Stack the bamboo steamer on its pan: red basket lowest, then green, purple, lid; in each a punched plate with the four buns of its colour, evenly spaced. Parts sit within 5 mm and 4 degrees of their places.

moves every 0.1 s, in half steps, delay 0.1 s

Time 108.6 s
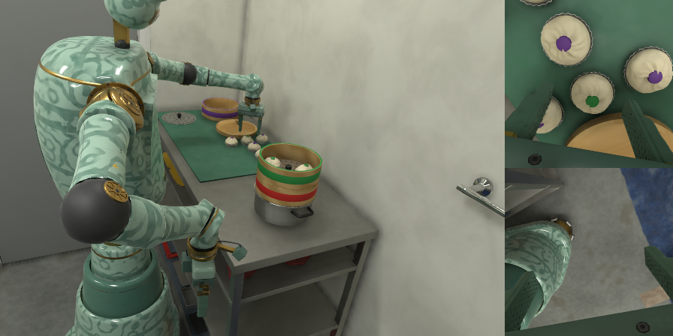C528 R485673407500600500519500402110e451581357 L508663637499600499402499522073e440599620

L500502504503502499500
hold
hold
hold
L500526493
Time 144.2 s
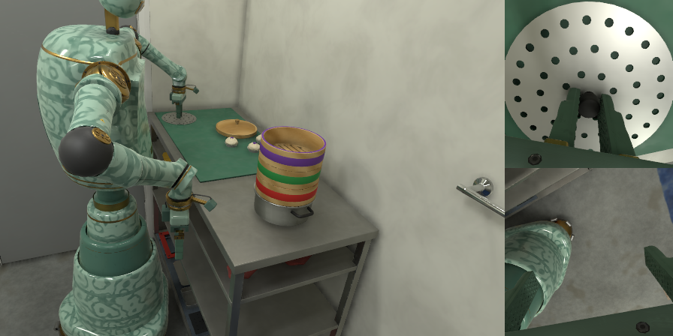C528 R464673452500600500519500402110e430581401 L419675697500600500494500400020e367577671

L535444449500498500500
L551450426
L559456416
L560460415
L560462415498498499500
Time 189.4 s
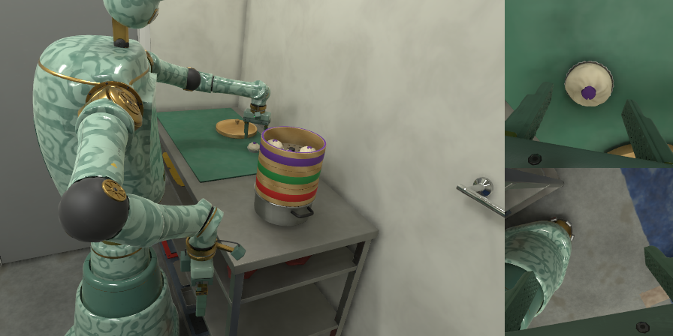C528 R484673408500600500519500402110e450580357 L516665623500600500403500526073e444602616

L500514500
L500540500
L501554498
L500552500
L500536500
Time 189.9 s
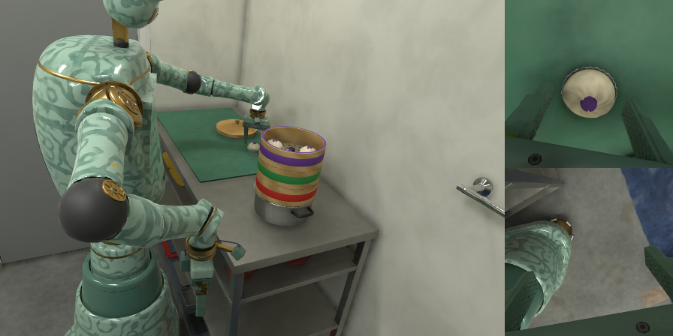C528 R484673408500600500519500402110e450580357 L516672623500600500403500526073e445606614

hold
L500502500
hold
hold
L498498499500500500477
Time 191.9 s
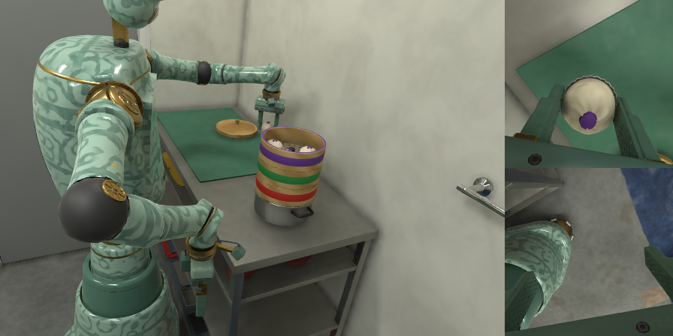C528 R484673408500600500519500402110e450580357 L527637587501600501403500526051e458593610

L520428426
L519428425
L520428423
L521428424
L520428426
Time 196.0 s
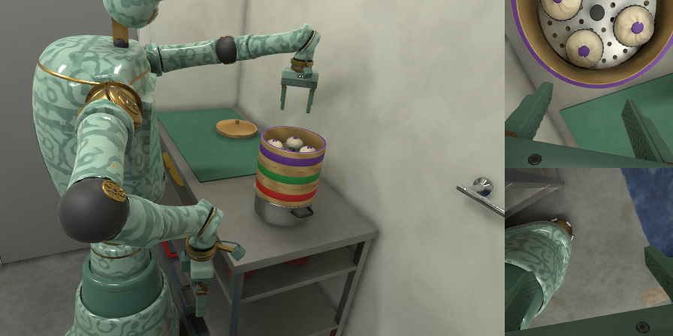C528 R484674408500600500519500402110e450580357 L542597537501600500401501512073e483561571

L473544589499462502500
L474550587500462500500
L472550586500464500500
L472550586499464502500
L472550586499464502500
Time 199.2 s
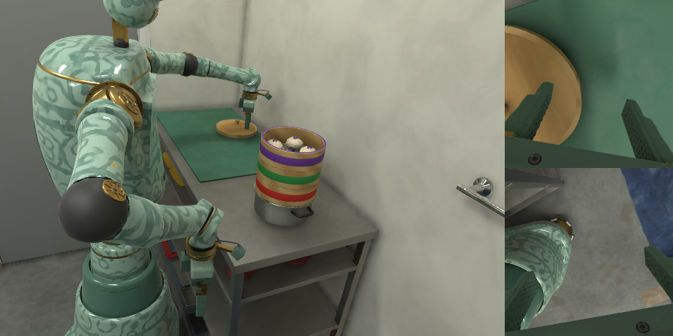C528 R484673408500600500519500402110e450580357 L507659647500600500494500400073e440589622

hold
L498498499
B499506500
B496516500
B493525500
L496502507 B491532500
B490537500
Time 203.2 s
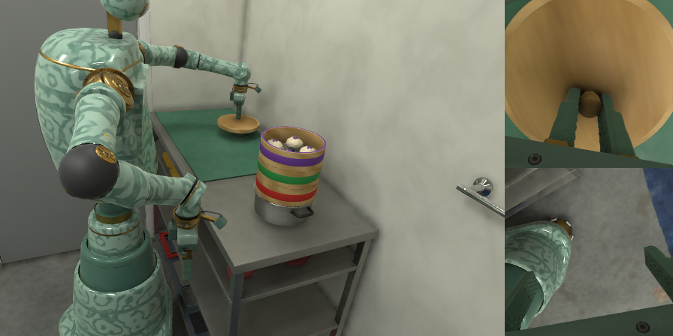C528 R472673434500600500519500402110e438580383 L496656663501600501494501400020e426589649

L521446410
L520448412
L520448412
L519446409e530474488
L519446409e534468485
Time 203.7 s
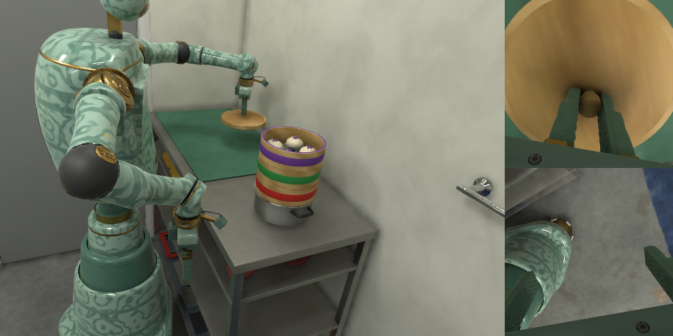C528 R472673434500600500519500402110e438580383 L502641639501600501494501400020e429584648

L520446412e539474481
L520446412499500502500e542476476
L521446410
L521448410
L520448412
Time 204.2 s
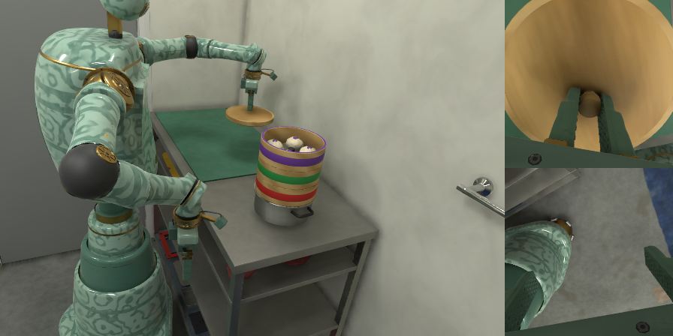C528 R472673434500600500519500402110e438580383 L508627614500600500494500400020e440576642

L520446412
L519448413
L519448413
L519446413
L520446412
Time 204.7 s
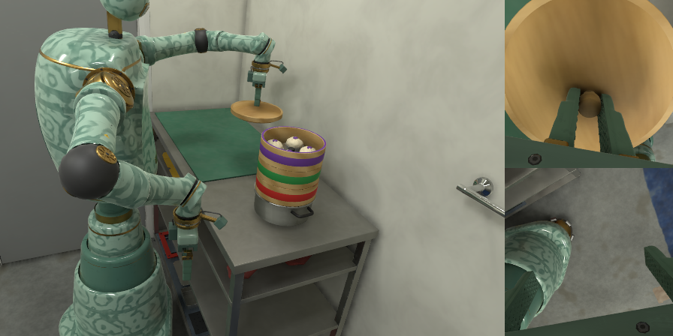C528 R472673434500600500519500402110e438580383 L514613590500600500494500400020e453566631

L519448413
L520448414
L520448414
L520452412
L519458409
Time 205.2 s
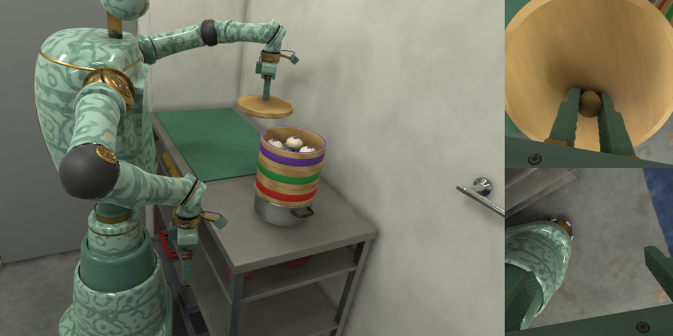C528 R472673434500600500519500402110e438580383 L521598566500600500494500400020e464555612

L517480420
L513514443
L508528470
L502516492
hold
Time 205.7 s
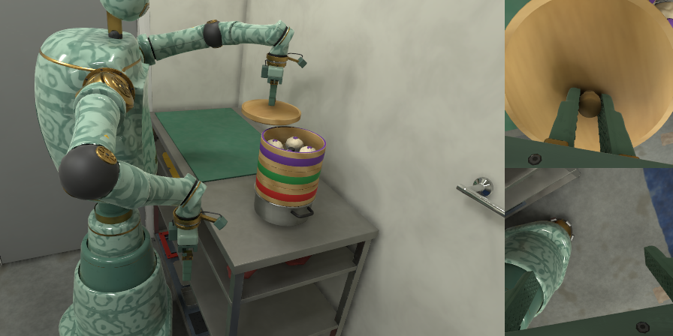C528 R472674434500600500519500402110e438580383 L525598549500600500494500400020e469553595

hold
L498498499
hold
hold
B502494500
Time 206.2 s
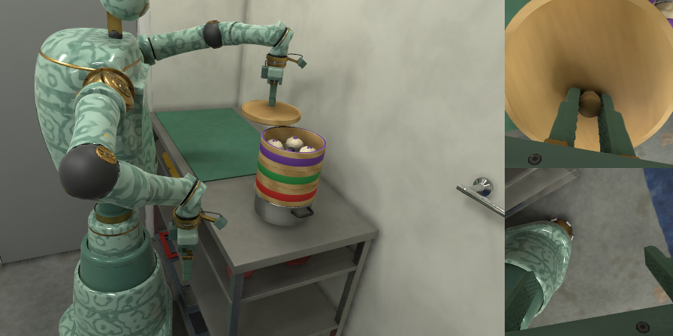C528 R472674434500600500519500402110e438580383 L524598549500600500494500400020e469554595

B504482500
B507471500
B509462500
B510455500
B511452500
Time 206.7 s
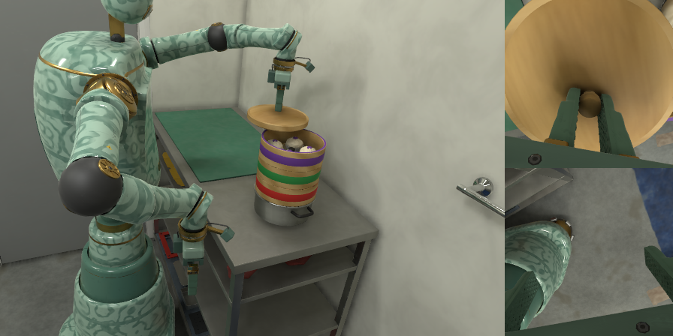C528 R478674420500600500519500402110e443580372 L531598536500600500494500400020e474554584

B512453500
B510458500
B508465500
B506475500
B503487500
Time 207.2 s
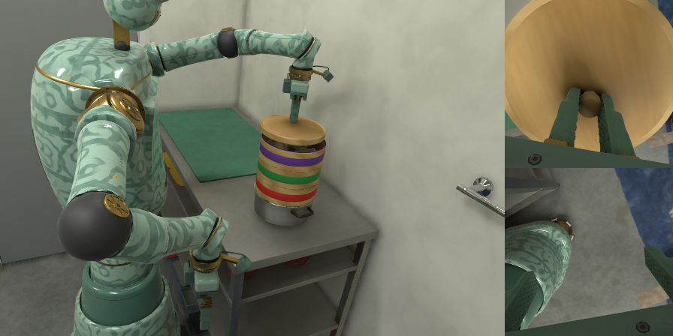C528 R488674398500600500519500402110e453580349 L540598514500600500494500400020e484554561

hold
hold
hold
hold
hold
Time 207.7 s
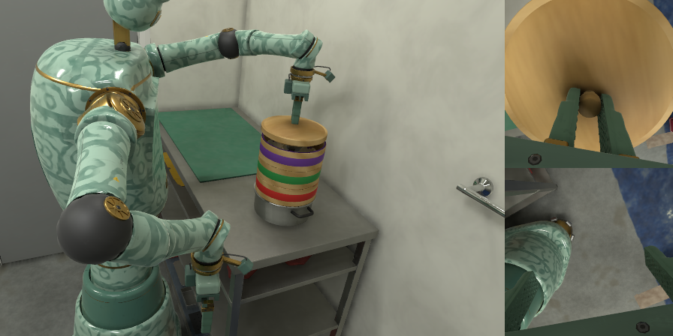C528 R489673397500600500519500402110e455580346 L541598513500600500494500400020e486554558

hold
hold
hold
hold
L501510503
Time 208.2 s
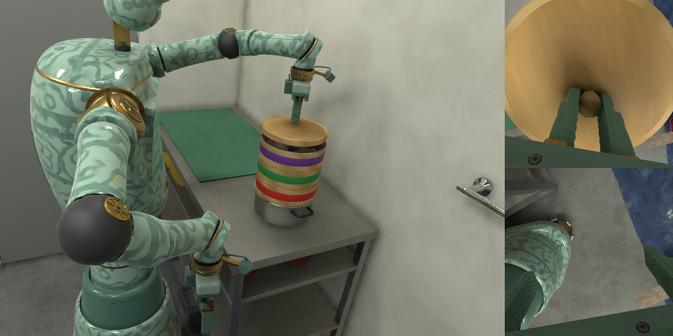C528 R489673397500600500519500402110e455580346 L541598513500600500494500400020e486554558

L503522506
L501526505
L501524503
L498514499
hold
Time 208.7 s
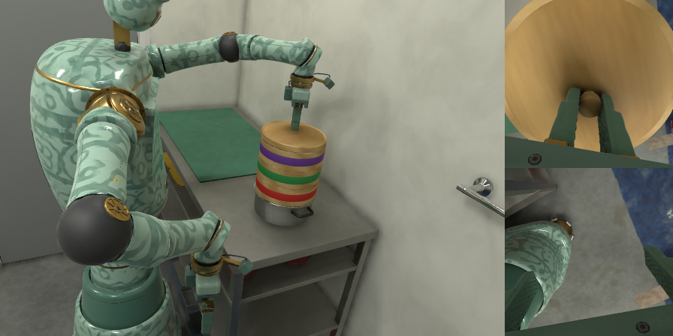C528 R488674397500600500519500402110e455580346 L541604513500600500494500400020e486557560

hold
hold
L499504502499500502514
hold
L499502502500500500500
hold
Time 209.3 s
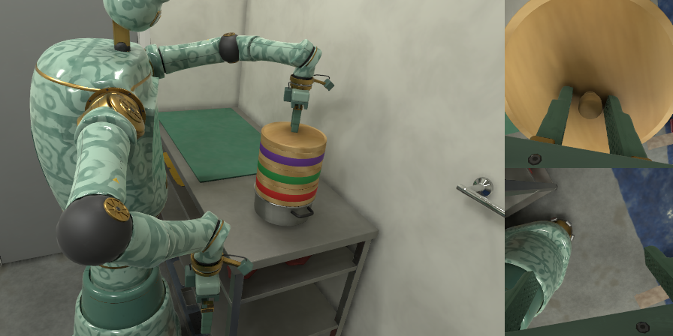C528 R488674397500600500519500402110e455580346 L541605514500600500494499400034e486557560

L500494500
L499462502
L494428506
L479420520
L464432537
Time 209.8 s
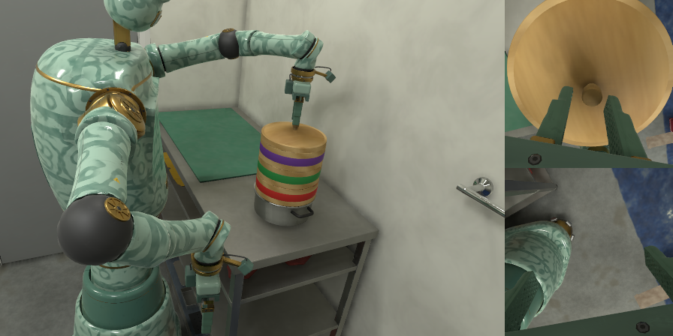C528 R489674397500600500519500402110e455580346 L541596514500600500494500400034e485553559

L448462557
L436488569
L435498571
L443500561
L465500535
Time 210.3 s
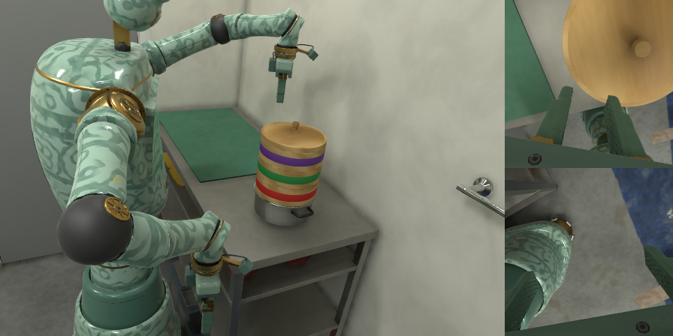C528 R488673397500600500519500402110e455580346 L527587529501600499494499400034e475546578

L488500512
hold
hold
L497500501
hold
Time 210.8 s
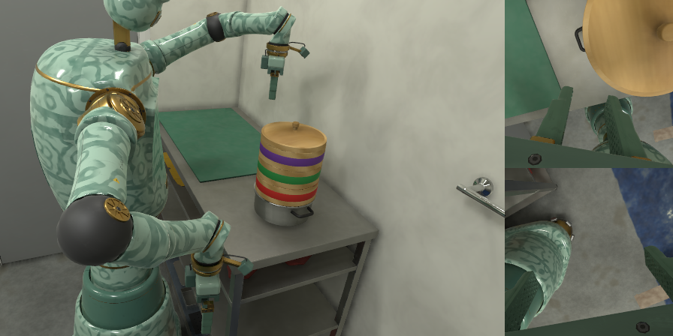C528 R489674397500600500519500402110e455580346 L523587534500600500494500400034e471546583

hold
hold
hold
hold
hold
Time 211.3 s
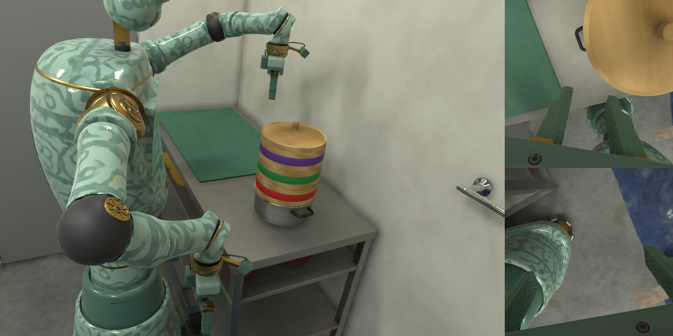C528 R488674397500600500519500402110e455580346 L523587534500600500494500400034e471546583

hold
hold
hold
hold
hold
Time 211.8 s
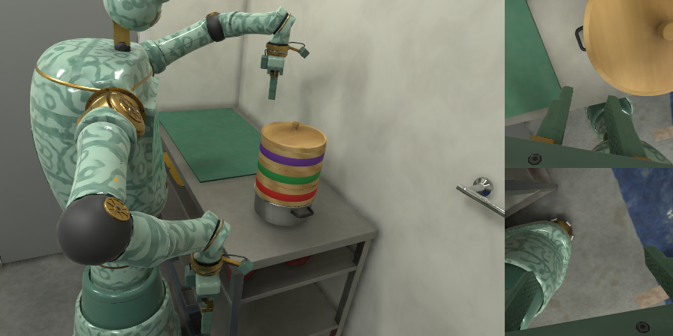C528 R488673397500600500519500402110e455580346 L523587534500600500494500400034e471546583

done
